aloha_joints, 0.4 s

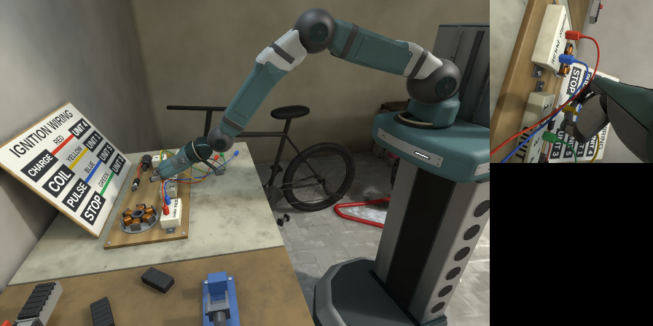R joints 16 61 82 -28 -65, 782 -227 901, 44 -69 -57, 86 51 5, 1, tips 19 35 107, 18 59 108, 7 45 63. Torso joints 672. Base. Camera 727 556 1327, -24 -85 -47, -96 29 -5
[0.273, 1.063, 1.435, -0.489, -1.132, 0.02, 0.019, 0.035, 0.107, 0.018, 0.059, 0.108, 0.007, 0.045, 0.063, 0.672, 0.000, 0.000, 0.000]

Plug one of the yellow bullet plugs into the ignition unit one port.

[0.274, 1.068, 1.436, -0.503, -1.134, 0.00, 0.021, 0.053, 0.096, 0.022, 0.042, 0.097, 0.007, 0.045, 0.063, 0.672, 0.000, 0.000, 0.000]
